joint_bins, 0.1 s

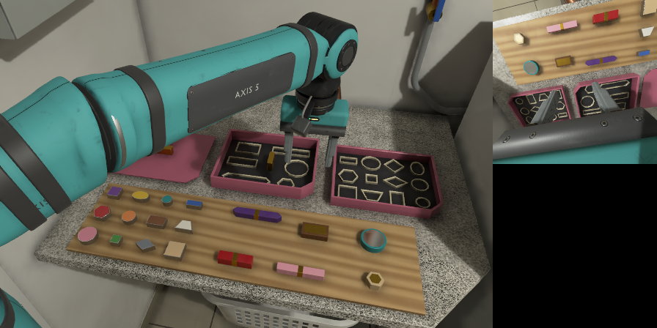R joints 38 -8 105 1 83 -35, 466 -319 194, 1 1 -100, 6 100 1, 64. Camera -86 -274 678, 73 10 -68, 11 -99 -2

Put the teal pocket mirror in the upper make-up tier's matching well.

135 131 129 128 123 121 148
